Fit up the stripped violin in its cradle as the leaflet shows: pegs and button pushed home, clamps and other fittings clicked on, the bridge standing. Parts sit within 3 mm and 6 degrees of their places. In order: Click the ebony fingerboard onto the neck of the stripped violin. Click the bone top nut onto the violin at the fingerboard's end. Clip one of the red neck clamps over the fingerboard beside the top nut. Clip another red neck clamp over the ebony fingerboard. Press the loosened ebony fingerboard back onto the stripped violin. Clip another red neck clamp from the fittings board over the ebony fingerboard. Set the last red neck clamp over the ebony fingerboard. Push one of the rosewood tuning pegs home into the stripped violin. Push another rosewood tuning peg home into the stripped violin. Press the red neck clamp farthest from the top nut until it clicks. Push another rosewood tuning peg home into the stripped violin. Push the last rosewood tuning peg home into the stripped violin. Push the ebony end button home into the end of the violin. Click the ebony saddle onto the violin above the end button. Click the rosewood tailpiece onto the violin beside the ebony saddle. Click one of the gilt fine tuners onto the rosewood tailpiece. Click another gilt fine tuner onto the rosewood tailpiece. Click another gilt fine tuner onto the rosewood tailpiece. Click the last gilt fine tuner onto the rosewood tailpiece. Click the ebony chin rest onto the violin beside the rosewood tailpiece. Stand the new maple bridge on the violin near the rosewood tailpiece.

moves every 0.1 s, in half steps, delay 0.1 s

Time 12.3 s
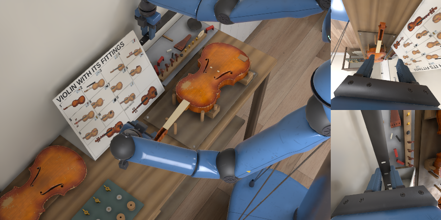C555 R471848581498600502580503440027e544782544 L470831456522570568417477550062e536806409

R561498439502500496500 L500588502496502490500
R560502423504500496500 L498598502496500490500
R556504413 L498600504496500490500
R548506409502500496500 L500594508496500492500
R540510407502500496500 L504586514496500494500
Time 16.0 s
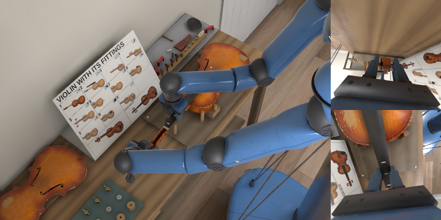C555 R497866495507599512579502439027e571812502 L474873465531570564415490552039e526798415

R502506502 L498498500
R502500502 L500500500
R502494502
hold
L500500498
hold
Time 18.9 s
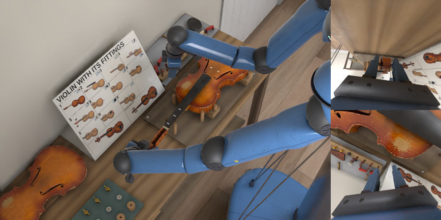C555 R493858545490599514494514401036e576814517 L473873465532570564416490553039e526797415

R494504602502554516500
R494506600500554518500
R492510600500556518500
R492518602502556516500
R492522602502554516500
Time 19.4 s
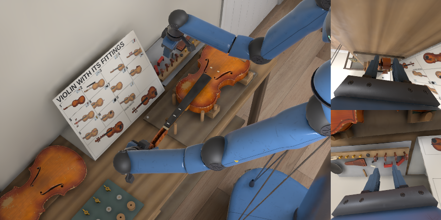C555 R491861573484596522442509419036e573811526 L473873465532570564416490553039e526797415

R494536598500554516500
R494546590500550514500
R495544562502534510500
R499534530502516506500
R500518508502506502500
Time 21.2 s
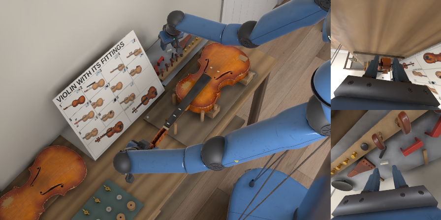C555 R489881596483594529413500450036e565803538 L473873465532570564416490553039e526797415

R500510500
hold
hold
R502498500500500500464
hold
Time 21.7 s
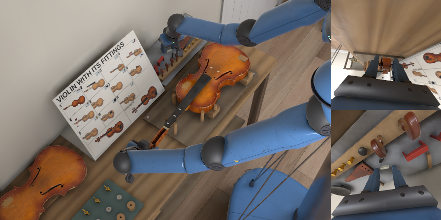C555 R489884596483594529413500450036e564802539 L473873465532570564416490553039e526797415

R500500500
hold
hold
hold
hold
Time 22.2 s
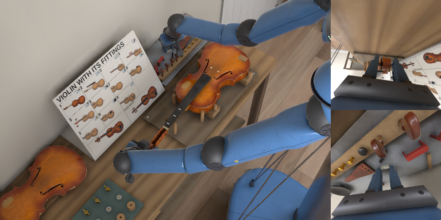C555 R489884596483594529413500450022e564802539 L473873465532570564416490553039e526797415

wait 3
R502480498
R500460492500496500500
R497440464500482500500
R499430432500468500500
R498432408500456500500
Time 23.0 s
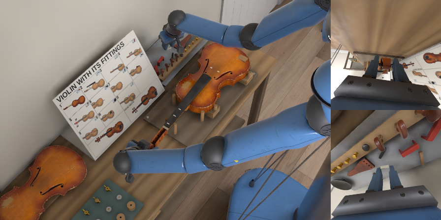C555 R489876593481594528416500445022e568806536 L473873465532570564416490553039e526797415

R496442396500448500500
R496456386500444500500
R495470380498442500500
R495480378498440498500
R493488378500440498500
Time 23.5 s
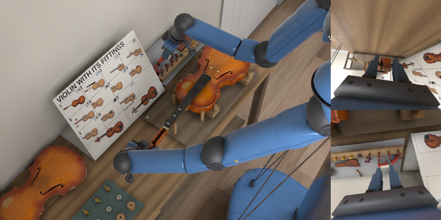C555 R488861564470594517451500413022e579814523 L473873465532570564416490553039e526797415

R493494378500440500500
R495496376498440500500
R495498376498440500500
R495498378498440500500
R495498378498440500500
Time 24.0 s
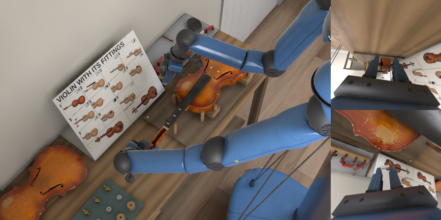C555 R487859531466594498505500400022e584817515 L473873465532570564416490553039e526797415

R495496378500440500500
R495496378500440500500
R495496380498440500500
R496500382498442500500
R496506390498446500500
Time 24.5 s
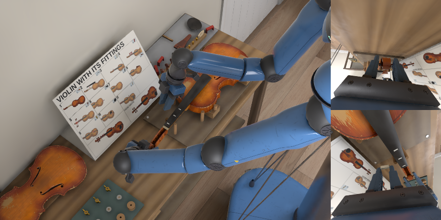C555 R486858498473594480559500419022e581816509 L473873465532570564416490553039e526797415

R498514424500462500500
R497518460500480500500
R500512486
hold
hold
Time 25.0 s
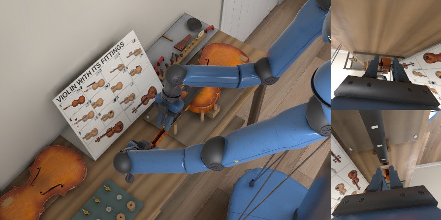C555 R485862480480594473580500440022e576814505 L473873465532570564416490553039e526797415

R500500500
hold
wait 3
R500508500496500502500
R498516500494498504500
R500518500496498504500
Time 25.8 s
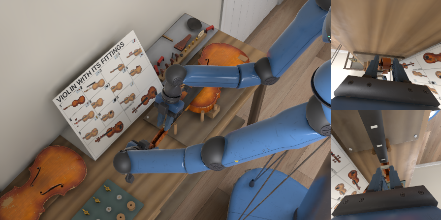C555 R485862480479594472580500440022e576814505 L473873465532570564416490553039e526797415

R500516500
R502514500
R500514500
R502516500 L500496500
R500518500
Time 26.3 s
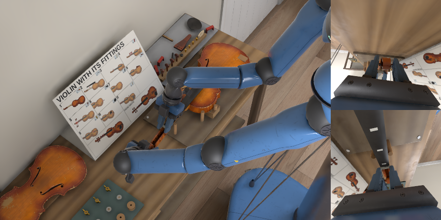C555 R485866480478593470580500440022e577815506 L473873465532570564416490553039e526797415

R500520502 L500492502
L500490502
hold
hold
R500514500 L500494500
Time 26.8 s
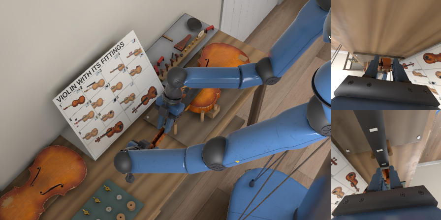C555 R485866480478593470580500441022e577815506 L473873465531571563416490553039e527798415

R500506500 L500498500
R500500500
R500494500
R500492500
L502500500
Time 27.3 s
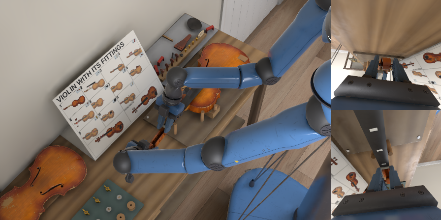C555 R485866480478593470580500440022e577815506 L473872465532570564416490553039e526797415

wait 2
R500496500
R500498500498500500510
R500498500498500500506
hold
R500498500
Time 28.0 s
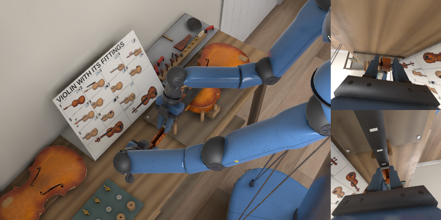C555 R485866480478593470580499440022e577815506 L473872465532570564416490553039e526797415

hold
hold
hold
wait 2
R504486508502502500500
R508472520502502500496
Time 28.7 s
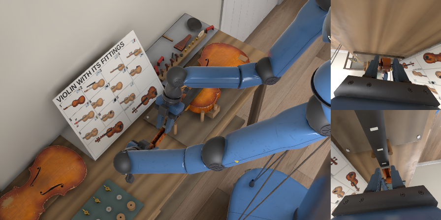C555 R485865480478593470580499440028e577815506 L473873465532570564416490553039e526797415

R521470554502504498500
R532478587504506494500
R538484603506508494500
R538490607506508494500
R538494605506508494500
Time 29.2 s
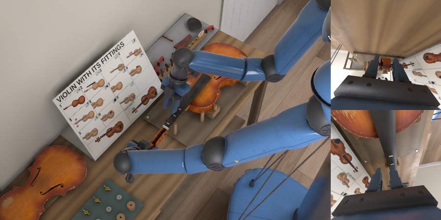C555 R492859500479594474577499436024e582817510 L473873465532570564416490553039e526797415

R538496605506508492500
R540498607508506492500
R540498607508506494500
R538500607506508494500
R538502605506508494500
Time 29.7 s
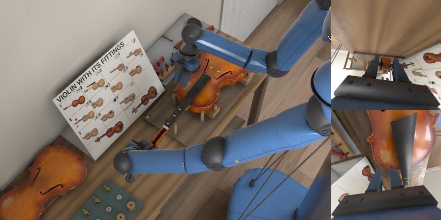C555 R503858529483597480572498431024e587818516 L473873465532570564416490553039e526797415

R538504607506508494500
R538504607508508492500
R538504605508508492500
R538504605506508494500
R538504605506508494500
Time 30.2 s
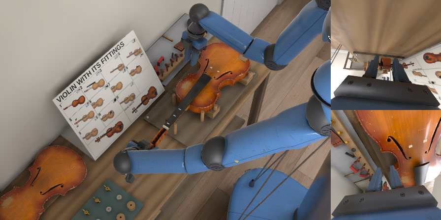C555 R513859558488598486567498426024e587817524 L473873465532570564416490553039e526797415

R538504605508508494500
R538506605508508494500
R538508605506508494500
R538508605506506494500
R538510605508506494500
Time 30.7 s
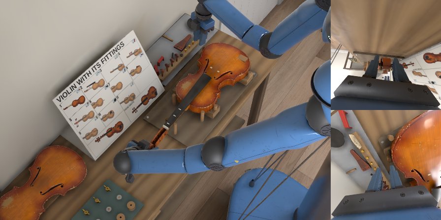C555 R524861587493599492561498421024e585814535 L473873465532570564416490553039e526797415

R538514603508508494500
R538516603506508494500
R538518603506508494500
R536522597506508494500
R525524567506504496500
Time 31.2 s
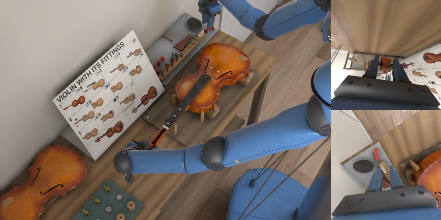C555 R534866616499600497555499416024e582806550 L473873465532570564416490553039e526797415

R513524538504502498500
R504516514
R500502504
hold
hold
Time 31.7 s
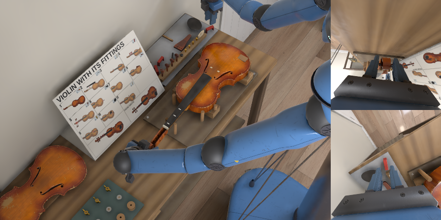C555 R537870623500600499554499416024e580802557 L473873465532570564416490553039e526797415

hold
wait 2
R500514500
R502528500500502500500
R502536500
R500538500502502500500
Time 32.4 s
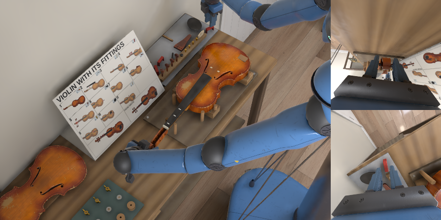C555 R537874623500600499553499415024e580801557 L473873465532570564416490553039e526797415

R500532500
R500522500
R500510500
hold
hold
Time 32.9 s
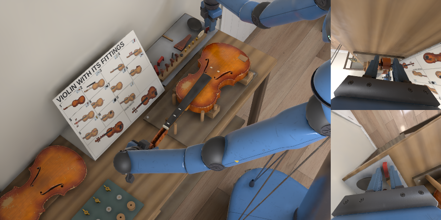C555 R537880623500600500553500415024e579800559 L473873465532570564416490553039e526797415

R502500500500500500476
hold
hold
R500498500
hold
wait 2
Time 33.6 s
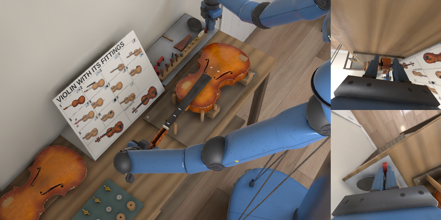C555 R537880623500600500553500415011e579800559 L473873465532570564416490553039e526797415

hold
R500480500
R500458496
R496436484500504500500
R487422466500508500500
R479432438498514500500
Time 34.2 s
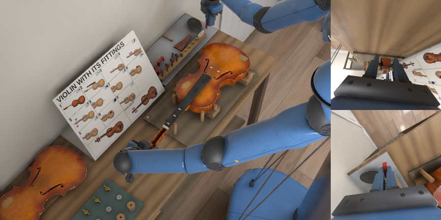C555 R536870621500600501551501414011e581803555 L473873465532570564416490553039e526797415

R472450417498520500500
R468466405498524498500
R466476401498524498500
R464482399498524500500
R464484399500526502500
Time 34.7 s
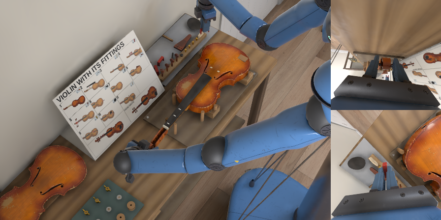C555 R528858597500600500533500406011e582811541 L473873465532570564416490553039e526797415

R466488401500526502500
R466492399498524502500
R466496399498524502500
R466496399500526502500
R466496401500526502500
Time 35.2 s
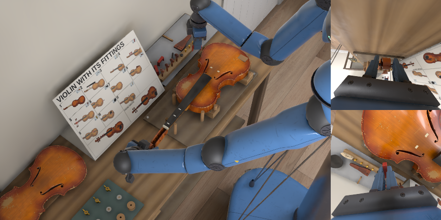C555 R519856570499600501509501400011e584815528 L473873465532570564416490553039e526797415

R466496401498524502500
R464496401498524504500
R464496399498526502500
R466494399498526502500
R466492401498524502500
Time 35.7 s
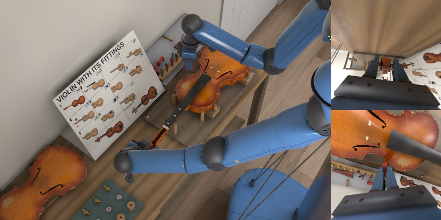C555 R509854542497600501485501401011e585817519 L473873465531570564416490553039e526797415

R466494401496524500500
R464494401496526498500
R464496401498526498500
R466498401498526498500
R466500401498526498500
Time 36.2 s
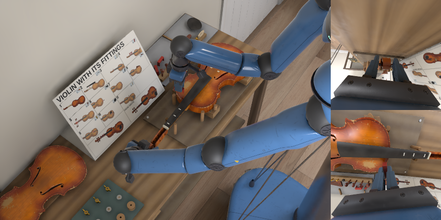C555 R500853515498600501462500408011e579815512 L473873465531570564416490553039e526797415

R466502401498524498500
R466506401498524498500
R468512407498524500500
R477516434498516500500
R487520464500508500500
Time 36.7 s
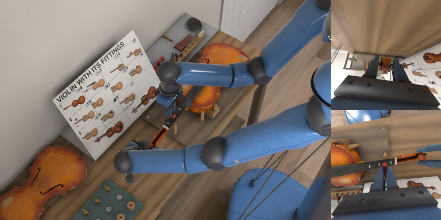C555 R491855488500600500442500419011e569811503 L473873465531570564416490553039e526797415

R496512488500504500500
R500504498
hold
hold
hold
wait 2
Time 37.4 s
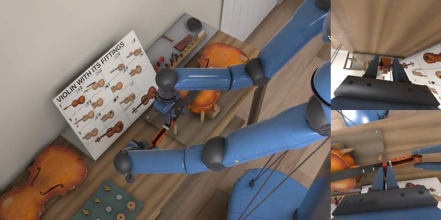C555 R490857485500600500440500420011e567810501 L473873465532570564416490553039e526797415

R502506502502500504500
R502514502504500506500
R502520500
R500520500
R500518500
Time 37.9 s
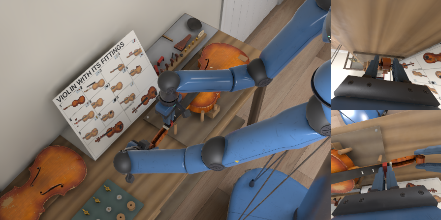C555 R490861486498600502440500420011e569811501 L473873465531570564416490553039e526797415

R500516500
R500514500
R500514500
R500514500 L500498500
R500518500 L500494500
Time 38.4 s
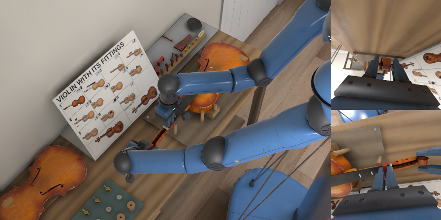C555 R490864486498600502440500420011e569811501 L473873465531570564415490552039e526797415

R500518502 L500492500
L500490500
R500518502
L500492500502500498500
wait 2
R500512502 L500496500
R500508502 L500498500
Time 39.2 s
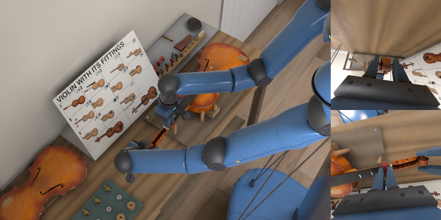C555 R490864486498600501440500420011e569811501 L473873465531571564415490552039e527798415

R500502502
R500496502 L500498500
hold
R500496500
hold
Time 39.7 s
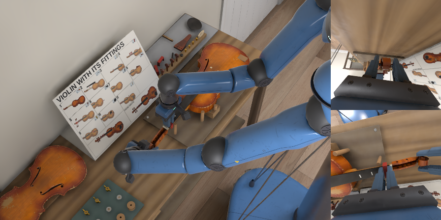C555 R490864486498600501440500420011e569811501 L473873465531570564415490552039e527798415

hold
R500498500
R500500500502500500510
R500500500502500500506
hold
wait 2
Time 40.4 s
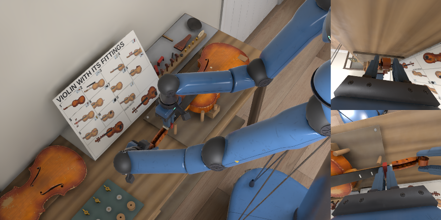C555 R490864486498600502440500420011e569811501 L473873465531570564415490552039e526797415

hold
hold
hold
hold
hold
R500480502
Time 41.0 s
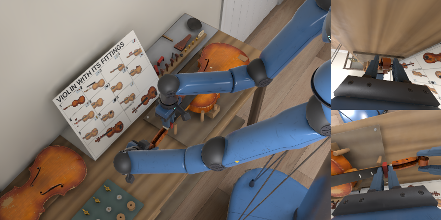C555 R490864486498600502440501420017e569811501 L473873465531570564415490552039e526798415

R504462508500500500529
R519460536500498502500
R531468567502496504500
R528482593502496504500
R516496606502496504500
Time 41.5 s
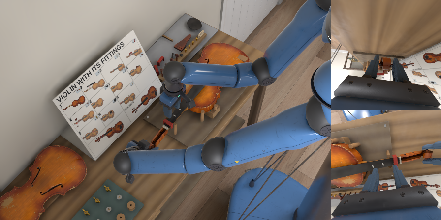C555 R494856496496600503442500419046e573813504 L473873465531570564415490552039e526798415

R504504608504496504500
R496508608504496504500
R492510608504496504500
R490510608504496504500
R488508608504496504500
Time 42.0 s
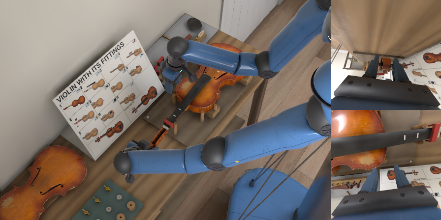C555 R494858526492600505445499417046e577815513 L473873465531570564415490552039e526798415

R486508608504496504500
R480510604504496506500
R478514604
R474518603502498504500
R470522601504496504500
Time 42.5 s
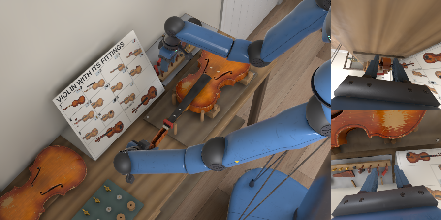C555 R489861555488599507448499415046e572811523 L473873465531570564415490552039e526798415

R466530597504496504500
R464536587502498504500
R473536561
R485530532502500502500
R492518512
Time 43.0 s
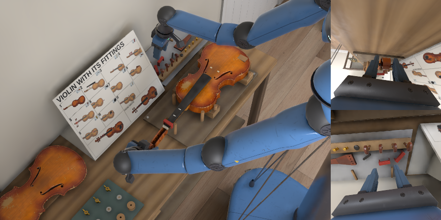C555 R481870577485599508450499414046e561802535 L473873465531570564415490552039e526798415

hold
hold
hold
hold
hold
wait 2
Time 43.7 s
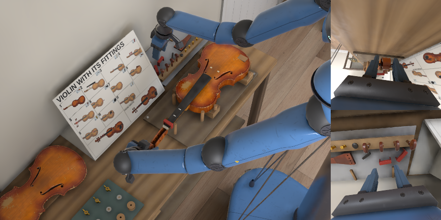C555 R480872578485598508450500414046e559800537 L473873465531570564415490552039e526798415

R500512500
R500528500500498500500
R500536498
R502538498
R500532500
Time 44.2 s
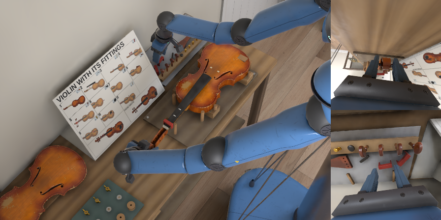C555 R480878578485599508450500413046e558799537 L473873465531570564415490552039e527798415

R500522500
R500510500
hold
hold
R502500500500500500460
R502500500500500500460
